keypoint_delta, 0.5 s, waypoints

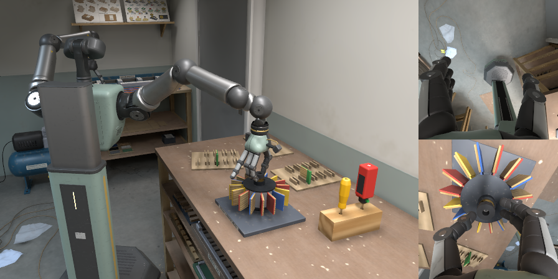R 163 521 1067, 0 100 1, -76 0 -65, 44, tips 0 -32 145, 23 29 147, 0 30 147, -23 98 133. L -724 400 2071, 0 100 1, 99 0 -12, 126, tips 0 76 145, 23 -74 147, 0 -74 147, -23 -74 147. Base. Camera 678, 0 35 94, 100 1 0

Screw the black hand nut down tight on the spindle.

R499500498474499513527499486t500500500i500500500m500500500r500504496 L500500500 B500500500
